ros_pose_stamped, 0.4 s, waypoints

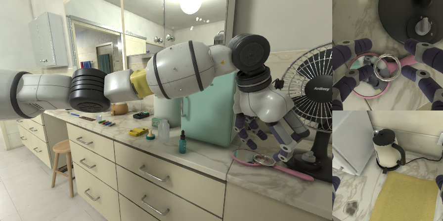R 385 -660 396, 80 -22 -55, -36 -92 -15, 202, tips 29 -117 235, 29 116 235, -29 116 235, -29 -116 235. L 1124 244 61, 48 12 -87, 24 -97 0, 59, tips 29 43 234, 29 -42 234, -29 -42 234, -29 42 234. Camera 691 -161 293, 17 96 -22, 98 -17 -1
right_pose: {position: {x: 0.3850, y: -0.6604, z: 0.3964}, orientation: {x: 0.859, y: -0.196, z: 0.473, w: 0.022}}
right_gripper: {position: 0.2017}
right_thumb: {thumb_x: 0.0295, thumb_y: -0.1166, thumb_z: 0.2346}
right_index: {index_x: 0.0295, index_y: 0.1164, index_z: 0.2347}
right_middle: {middle_x: -0.0295, middle_y: 0.1164, middle_z: 0.2347}
right_ring: {ring_x: -0.0295, ring_y: -0.1164, ring_z: 0.2347}
left_pose: {position: {x: 1.1245, y: 0.2440, z: 0.0605}, orientation: {x: -0.960, y: -0.116, z: -0.251, w: 0.031}}
left_gripper: {position: 0.0593}
left_thumb: {thumb_x: 0.0294, thumb_y: 0.0431, thumb_z: 0.2335}
left_index: {index_x: 0.0295, index_y: -0.0418, index_z: 0.2336}
left_middle: {middle_x: -0.0295, middle_y: -0.0418, middle_z: 0.2336}
left_ring: {ring_x: -0.0295, ring_y: 0.0418, ring_z: 0.2336}

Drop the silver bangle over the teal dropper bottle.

right_pose: {position: {x: 0.3852, y: -0.6604, z: 0.3964}, orientation: {x: 0.859, y: -0.195, z: 0.473, w: 0.021}}
left_pose: {position: {x: 1.1325, y: 0.2453, z: 0.0385}, orientation: {x: -0.959, y: -0.116, z: -0.258, w: 0.032}}
left_gripper: {position: 0.0658}
left_thumb: {thumb_x: 0.0294, thumb_y: 0.0458, thumb_z: 0.2347}
left_index: {index_x: 0.0295, index_y: -0.0454, index_z: 0.2348}
left_middle: {middle_x: -0.0295, middle_y: -0.0454, middle_z: 0.2348}
left_ring: {ring_x: -0.0295, ring_y: 0.0454, ring_z: 0.2349}
